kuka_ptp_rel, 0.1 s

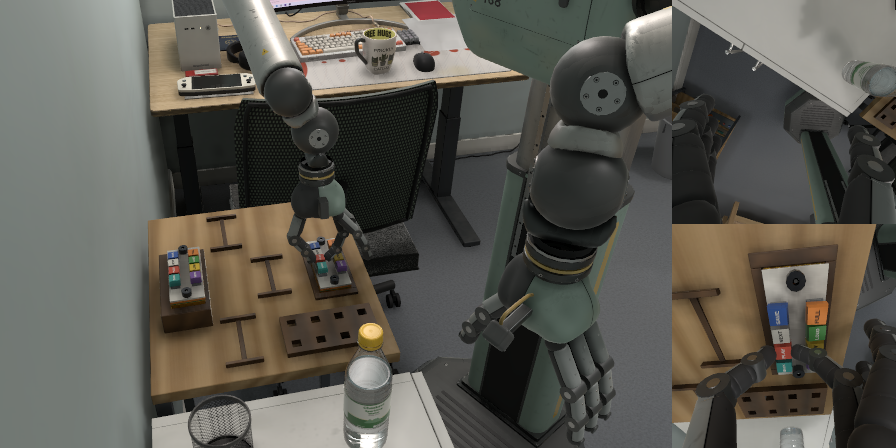R joints 70 51 -113 122 -53 -30 -1, 347 -190 865, 6 12 -99, -88 47 0, 13, tips 0 -17 145, 23 82 143, 0 14 147, -23 82 143. L joints -51 133 38 114 -61 15 -121, 484 309 1095, 0 0 -100, 0 -100 0, 126, tips 0 76 145, 23 -74 147, 0 -74 147, -23 -74 147. Torso joints 872. Camera 935 525 1629, -53 -60 -60, -76 65 1

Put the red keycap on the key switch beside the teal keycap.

R: GRIP(14.5)
